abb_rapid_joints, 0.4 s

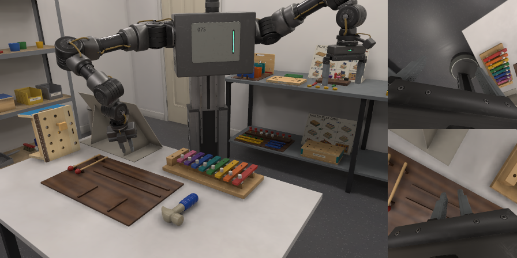R joints 81 64 -116 113 -67 2 137, 303 -408 108, -32 13 -94, 3 99 12, 24. L joints 129 38 -130 97 -72 28 143, 536 354 401, 0 0 -100, 0 -100 0, 110. Torso joints 817. Base. Camera 1507 -284 643, -93 12 -36, 14 99 -3
T_ROB_R: MoveAbsJ [81.0,64.0,-116.0,113.2,-67.3,2.4,137.3], vmax, fine, tool0;
T_ROB_R: g_MoveTo 23.9;
T_ROB_L: MoveAbsJ [129.3,37.6,-130.3,97.3,-72.3,28.2,143.2], vmax, fine, tool0;
T_ROB_L: g_MoveTo 110.0;
Set_torso [816.5];
Set_base [0.0,0.0,0.0];

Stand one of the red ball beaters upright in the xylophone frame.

T_ROB_R: MoveAbsJ [82.1,71.7,-118.9,101.7,-68.8,13.7,135.9], vmax, fine, tool0;
T_ROB_L: MoveAbsJ [129.4,37.5,-130.3,97.2,-72.4,28.3,143.1], vmax, fine, tool0;
Set_torso [815.4];
Set_base [0.0,-0.1,0.0];
